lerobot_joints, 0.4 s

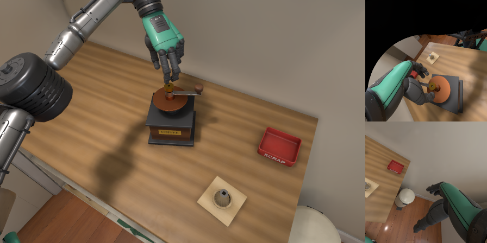R joints 105 57 -57 124 -101 104 -119, 441 -170 1131, 0 0 -100, 100 0 0, 96, tips 15 -12 123, 21 106 124, 4 106 125, -13 107 122, -28 104 102. L joints 110 43 -81 35 119 -115 -97, 558 374 1067, 0 0 -100, 22 98 0, 50, tips 15 -14 124, 24 -79 126, 6 -79 125, -10 -40 66, -21 -39 60. Torso joints 210. Base. Camera 270 3 1429, 43 46 -78, 70 -71 -3
{"right_j1.pos": 104.8, "right_j2.pos": 56.6, "right_j3.pos": -57.0, "right_j4.pos": 124.0, "right_j5.pos": -101.1, "right_j6.pos": 103.9, "right_j7.pos": -118.9, "right_grip.pos": 100, "right_thumb_x.pos": 14.9, "right_thumb_y.pos": -12.0, "right_thumb_z.pos": 123.1, "right_index_x.pos": 21.1, "right_index_y.pos": 105.6, "right_index_z.pos": 124.2, "right_middle_x.pos": 4.0, "right_middle_y.pos": 106.3, "right_middle_z.pos": 125.3, "right_ring_x.pos": -12.5, "right_ring_y.pos": 106.7, "right_ring_z.pos": 121.6, "right_little_x.pos": -28.1, "right_little_y.pos": 104.4, "right_little_z.pos": 102.2, "left_j1.pos": 110.5, "left_j2.pos": 42.7, "left_j3.pos": -80.6, "left_j4.pos": 35.0, "left_j5.pos": 119.1, "left_j6.pos": -115.5, "left_j7.pos": -96.6, "left_grip.pos": 52, "left_thumb_x.pos": 14.9, "left_thumb_y.pos": -14.0, "left_thumb_z.pos": 123.9, "left_index_x.pos": 23.6, "left_index_y.pos": -78.9, "left_index_z.pos": 125.5, "left_middle_x.pos": 5.8, "left_middle_y.pos": -79.0, "left_middle_z.pos": 125.3, "left_ring_x.pos": -9.7, "left_ring_y.pos": -40.3, "left_ring_z.pos": 65.9, "left_little_x.pos": -21.3, "left_little_y.pos": -39.2, "left_little_z.pos": 59.6, "t1.pos": 210.3, "forward.pos": 0.0, "left.pos": 0.0, "turn_left.pos": 0.0}

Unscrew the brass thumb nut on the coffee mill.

{"right_j1.pos": 104.5, "right_j2.pos": 56.6, "right_j3.pos": -57.1, "right_j4.pos": 124.1, "right_j5.pos": -101.3, "right_j6.pos": 103.7, "right_j7.pos": -118.9, "right_grip.pos": 100, "right_thumb_x.pos": 14.9, "right_thumb_y.pos": -12.0, "right_thumb_z.pos": 123.1, "right_index_x.pos": 21.1, "right_index_y.pos": 105.6, "right_index_z.pos": 124.3, "right_middle_x.pos": 3.9, "right_middle_y.pos": 106.3, "right_middle_z.pos": 125.3, "right_ring_x.pos": -12.6, "right_ring_y.pos": 106.7, "right_ring_z.pos": 121.6, "right_little_x.pos": -28.2, "right_little_y.pos": 104.3, "right_little_z.pos": 102.2, "left_j1.pos": 115.2, "left_j2.pos": 39.1, "left_j3.pos": -102.3, "left_j4.pos": 28.8, "left_j5.pos": 133.2, "left_j6.pos": -114.5, "left_j7.pos": -107.5, "left_grip.pos": 53, "left_thumb_x.pos": 15.2, "left_thumb_y.pos": -13.6, "left_thumb_z.pos": 124.2, "left_index_x.pos": 23.6, "left_index_y.pos": -78.9, "left_index_z.pos": 125.6, "left_middle_x.pos": 5.8, "left_middle_y.pos": -79.2, "left_middle_z.pos": 125.4, "left_ring_x.pos": -9.8, "left_ring_y.pos": -40.4, "left_ring_z.pos": 65.7, "left_little_x.pos": -20.8, "left_little_y.pos": -39.5, "left_little_z.pos": 60.0, "t1.pos": 212.0, "forward.pos": -0.2, "left.pos": 0.1, "turn_left.pos": 0.0}
